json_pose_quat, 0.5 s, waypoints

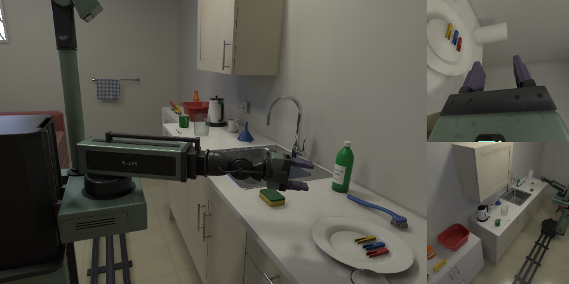R 577 -277 1129, 88 -46 -8, 7 -4 100, 56. Base. Camera 67 -885 1441, 34 90 -28, 94 -34 3
{"arm": {"position": [0.577, -0.277, 1.129], "rotation": [0.579, 0.630, 0.381, 0.351], "gripper": 0.056}, "base": [0.000, 0.000, 0.000]}

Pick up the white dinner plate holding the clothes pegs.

{"arm": {"position": [0.577, -0.277, 1.001]}}
